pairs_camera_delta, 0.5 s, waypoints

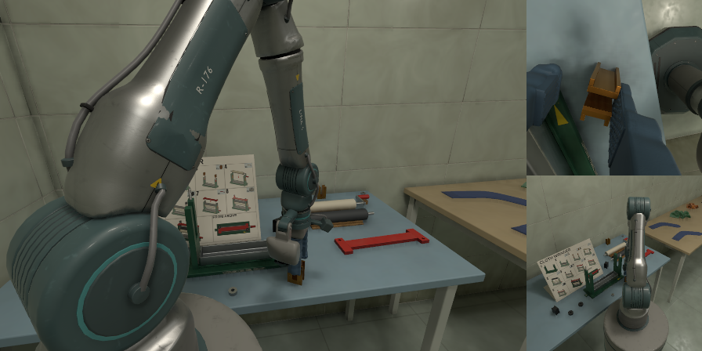R 81 238 627, 2 95 32, -40 31 -86, 49. Base. Camera 481, -2 -94 -33

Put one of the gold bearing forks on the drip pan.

position x=+0 y=-1 z=+0 rotation rx=+0.2 ry=+0.0 rz=+0.0 grip=-48
